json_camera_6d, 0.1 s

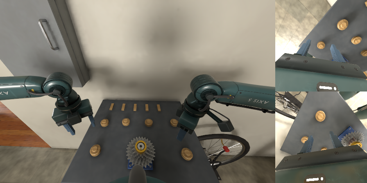R 182 161 383, -1 82 58, -65 43 -63, 56. L -227 150 399, 0 81 58, 88 -28 39, 67. Base. Head 0 35. Camera 470, 0 -81 -58
{"right": {"position": [0.182, 0.161, 0.383], "rotation": [0.764, 0.378, -0.524, -0.646, 0.434, -0.629], "gripper": 0.056}, "left": {"position": [-0.227, 0.150, 0.399], "rotation": [-0.483, -0.507, 0.714, 0.876, -0.283, 0.391], "gripper": 0.067}, "base": [0.000, 0.000, 0.000], "head": [0.000, 0.619]}

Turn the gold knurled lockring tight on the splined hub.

{"done": true}
